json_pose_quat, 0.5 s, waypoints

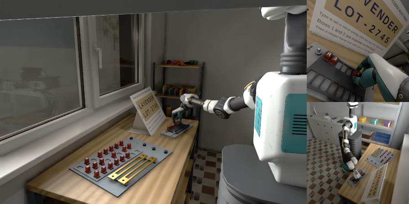R 474 -707 42, 0 0 -100, 95 -30 0, 5, tips 16 31 124, 16 59 126, 7 44 70, -10 41 62, -22 40 55. Base. Camera 217 627 544, 30 -92 -25, -95 -32 2
{"arm": {"position": [0.474, -0.707, 0.042], "rotation": [0.001, -0.807, -0.591, 0.001], "gripper": 0.005, "thumb": [0.016, 0.031, 0.124], "index": [0.016, 0.059, 0.126], "middle": [0.007, 0.044, 0.070], "ring": [-0.010, 0.041, 0.062], "little": [-0.022, 0.040, 0.055]}, "base": [0.000, 0.000, 0.000]}

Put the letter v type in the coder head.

{"arm": {"position": [0.474, -0.706, 0.043], "rotation": [0.000, -0.807, -0.591, -0.003], "thumb": [0.015, 0.030, 0.124], "index": [0.016, 0.060, 0.126], "little": [-0.021, 0.040, 0.056]}}
